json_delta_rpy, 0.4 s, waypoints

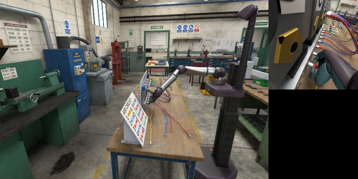R 735 18 58, 43 0 -90, 1 -100 0, 0, tips 18 36 105, 18 58 108, 7 45 63, -11 43 56, -22 42 51. Base. Camera 627 1512 709, 17 -94 -31, -99 -17 -2

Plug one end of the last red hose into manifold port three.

{"arm": {"position": {"x": -3.0, "y": 0.2, "z": 0.1}, "rotation": {"roll": -0.1, "pitch": 0.2, "yaw": 0.2}, "thumb": {"thumb_x": 1.5, "thumb_y": 12.9, "thumb_z": -7.9}, "index": {"index_x": 3.2, "index_y": -13.1, "index_z": -7.9}, "middle": {"middle_x": 0.0, "middle_y": 0.0, "middle_z": 0.1}, "ring": {"ring_x": -0.2, "ring_y": 0.0, "ring_z": 0.1}, "little": {"little_x": -0.1, "little_y": -0.1, "little_z": 0.1}}, "base": {"forward": -0.2, "left": 0.0, "turn_left": 0.0}}
